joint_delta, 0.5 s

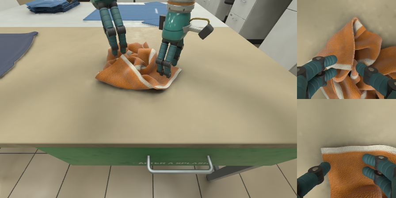R joints 84 33 -83 75 85 -75 -88, 507 -69 220, 0 0 -100, -84 53 0, 51, tips 0 -35 146, 12 33 146, -12 33 146. L joints 96 36 -96 66 -62 75 70, 508 90 282, -22 -12 -97, 85 45 -26, 30, tips 0 24 145, 12 -23 147, -12 -23 147. Torso joints 485. Base. Head 0 49. Camera 186 0 430, 66 0 -75, 0 -100 0

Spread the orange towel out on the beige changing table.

R499499499504497501504499t500500500i500500500m500500500 L494499499500498494500501t500500500i500500500m500500500 B500500500
